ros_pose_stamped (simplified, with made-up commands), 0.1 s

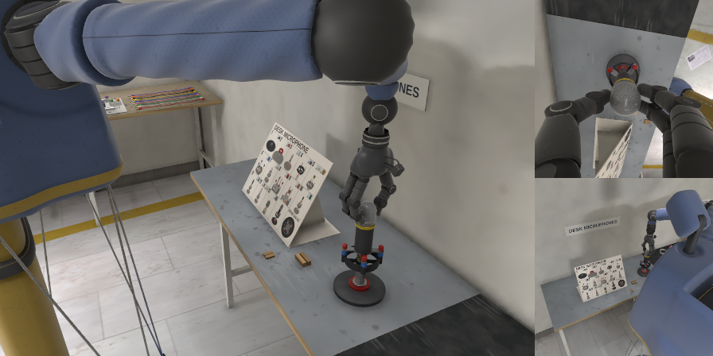R 642 -502 248, -3 0 -100, -100 10 3, 39, tips 0 -31 176, 15 30 177, -15 30 178. Base. Camera -54 -1106 797, 49 74 -45, 82 -57 -3
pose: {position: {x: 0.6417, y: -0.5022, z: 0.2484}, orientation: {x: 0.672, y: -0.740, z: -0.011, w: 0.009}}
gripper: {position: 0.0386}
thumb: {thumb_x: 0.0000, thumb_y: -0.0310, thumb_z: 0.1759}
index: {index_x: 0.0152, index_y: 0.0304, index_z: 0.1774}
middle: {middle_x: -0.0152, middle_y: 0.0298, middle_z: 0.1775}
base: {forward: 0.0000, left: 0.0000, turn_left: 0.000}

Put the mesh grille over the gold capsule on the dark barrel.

pose: {position: {x: 0.6410, y: -0.5039, z: 0.2477}, orientation: {x: 0.499, y: -0.866, z: -0.013, w: 0.006}}
gripper: {position: 0.0240}
thumb: {thumb_x: 0.0000, thumb_y: -0.0212, thumb_z: 0.1733}
index: {index_x: 0.0152, index_y: 0.0225, index_z: 0.1756}
middle: {middle_x: -0.0152, middle_y: 0.0221, middle_z: 0.1758}
